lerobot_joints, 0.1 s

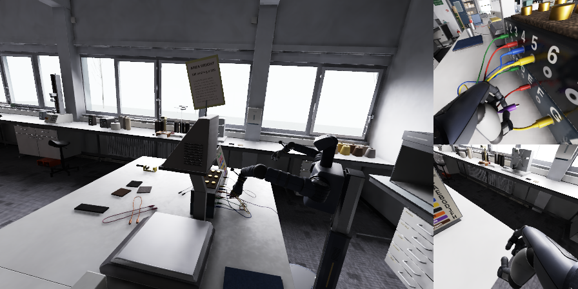R joints 144 88 -122 130 -108 83 -78, 459 -361 223, 30 37 -88, 64 -76 -10, 7, tips 18 31 106, 18 63 108, 7 43 74, -10 40 66, -21 38 59. L joints 100 14 -122 75 -98 96 2, 623 192 35, 42 12 -90, 40 -92 6, 1, tips 17 -35 106, 19 -56 108, 6 -45 62, -10 -43 56, -22 -42 51. Torso joints 721. Base. Camera 111 1340 761, 48 -84 -25, -85 -51 7
{"right_j1.pos": 144.5, "right_j2.pos": 87.8, "right_j3.pos": -122.2, "right_j4.pos": 130.1, "right_j5.pos": -107.6, "right_j6.pos": 83.0, "right_j7.pos": -78.3, "right_grip.pos": 7, "right_thumb_x.pos": 17.7, "right_thumb_y.pos": 31.2, "right_thumb_z.pos": 105.9, "right_index_x.pos": 17.8, "right_index_y.pos": 62.6, "right_index_z.pos": 107.6, "right_middle_x.pos": 6.6, "right_middle_y.pos": 43.5, "right_middle_z.pos": 73.8, "right_ring_x.pos": -9.6, "right_ring_y.pos": 40.1, "right_ring_z.pos": 65.6, "right_little_x.pos": -21.0, "right_little_y.pos": 38.5, "right_little_z.pos": 59.1, "left_j1.pos": 100.2, "left_j2.pos": 13.7, "left_j3.pos": -122.3, "left_j4.pos": 75.4, "left_j5.pos": -98.2, "left_j6.pos": 95.6, "left_j7.pos": 2.1, "left_grip.pos": 1, "left_thumb_x.pos": 17.4, "left_thumb_y.pos": -34.6, "left_thumb_z.pos": 106.0, "left_index_x.pos": 18.7, "left_index_y.pos": -56.4, "left_index_z.pos": 108.0, "left_middle_x.pos": 6.4, "left_middle_y.pos": -44.8, "left_middle_z.pos": 62.4, "left_ring_x.pos": -10.4, "left_ring_y.pos": -43.3, "left_ring_z.pos": 55.5, "left_little_x.pos": -22.1, "left_little_y.pos": -41.8, "left_little_z.pos": 50.8, "t1.pos": 721.0, "forward.pos": 0.0, "left.pos": 0.0, "turn_left.pos": 0.0}

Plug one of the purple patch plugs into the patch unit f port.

{"right_j1.pos": 144.5, "right_j2.pos": 87.8, "right_j3.pos": -122.2, "right_j4.pos": 130.1, "right_j5.pos": -107.6, "right_j6.pos": 83.0, "right_j7.pos": -78.3, "right_grip.pos": 7, "right_thumb_x.pos": 17.3, "right_thumb_y.pos": 31.2, "right_thumb_z.pos": 105.9, "right_index_x.pos": 18.0, "right_index_y.pos": 62.4, "right_index_z.pos": 107.5, "right_middle_x.pos": 6.5, "right_middle_y.pos": 43.6, "right_middle_z.pos": 74.0, "right_ring_x.pos": -9.7, "right_ring_y.pos": 40.0, "right_ring_z.pos": 65.7, "right_little_x.pos": -20.7, "right_little_y.pos": 38.5, "right_little_z.pos": 59.1, "left_j1.pos": 99.2, "left_j2.pos": 12.9, "left_j3.pos": -122.5, "left_j4.pos": 70.0, "left_j5.pos": -99.1, "left_j6.pos": 94.2, "left_j7.pos": -2.0, "left_grip.pos": 0, "left_thumb_x.pos": 18.8, "left_thumb_y.pos": -44.0, "left_thumb_z.pos": 101.5, "left_index_x.pos": 20.5, "left_index_y.pos": -46.5, "left_index_z.pos": 102.7, "left_middle_x.pos": 6.4, "left_middle_y.pos": -44.9, "left_middle_z.pos": 62.4, "left_ring_x.pos": -10.6, "left_ring_y.pos": -43.6, "left_ring_z.pos": 55.3, "left_little_x.pos": -21.5, "left_little_y.pos": -41.3, "left_little_z.pos": 51.1, "t1.pos": 721.0, "forward.pos": 0.0, "left.pos": 0.0, "turn_left.pos": 0.0}
